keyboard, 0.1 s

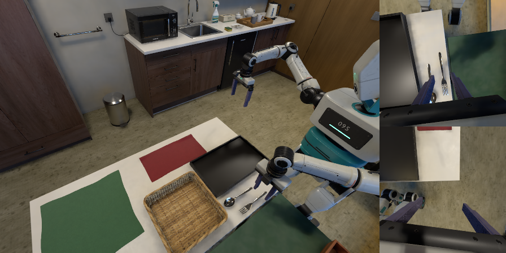R 339 676 982, 0 100 0, -41 0 91, 128. L 350 773 398, 1 100 1, 57 0 -82, 52. Base. Camera 1651, 2 69 73, 100 -3 0

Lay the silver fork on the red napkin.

L> a1 f3 s2
